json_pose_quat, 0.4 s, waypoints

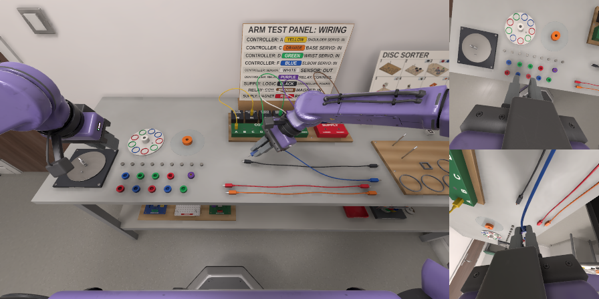R 502 -108 111, -1 55 -83, -86 -43 -28, 11. L 422 291 244, 37 0 -93, 0 -100 0, 21. Head 0 52. Camera 126 0 595, 62 0 -78, 0 -100 0
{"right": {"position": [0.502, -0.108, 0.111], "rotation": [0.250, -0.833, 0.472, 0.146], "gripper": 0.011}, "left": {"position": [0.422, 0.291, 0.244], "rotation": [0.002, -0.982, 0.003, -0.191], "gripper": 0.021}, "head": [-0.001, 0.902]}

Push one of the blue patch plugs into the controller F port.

{"right": {"position": [0.549, -0.155, 0.114], "rotation": [0.165, -0.932, 0.321, -0.016], "gripper": 0.000}}
